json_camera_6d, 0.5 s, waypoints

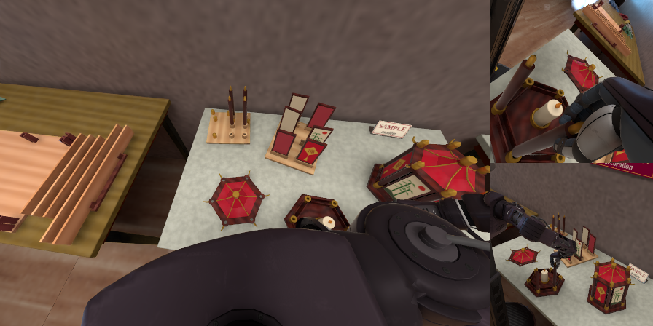R 390 168 450, 0 47 88, -99 -12 6, 12, tips 12 24 104, 20 49 105, 5 48 106, -8 36 47, -18 35 43. Base. Camera 693, 0 -47 -88
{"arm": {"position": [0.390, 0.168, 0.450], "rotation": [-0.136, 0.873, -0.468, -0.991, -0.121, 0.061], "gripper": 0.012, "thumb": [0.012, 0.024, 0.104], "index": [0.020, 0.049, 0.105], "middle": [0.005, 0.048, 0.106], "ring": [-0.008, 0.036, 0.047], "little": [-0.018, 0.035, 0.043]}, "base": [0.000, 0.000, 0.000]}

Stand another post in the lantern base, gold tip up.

{"arm": {"position": [0.388, 0.169, 0.455], "rotation": [-0.136, 0.888, -0.439, -0.991, -0.118, 0.067], "gripper": 0.000, "thumb": [0.012, 0.036, 0.101], "index": [0.019, 0.045, 0.103], "middle": [0.005, 0.040, 0.101], "ring": [-0.008, 0.035, 0.047], "little": [-0.018, 0.034, 0.043]}, "base": [0.000, 0.000, 0.000]}
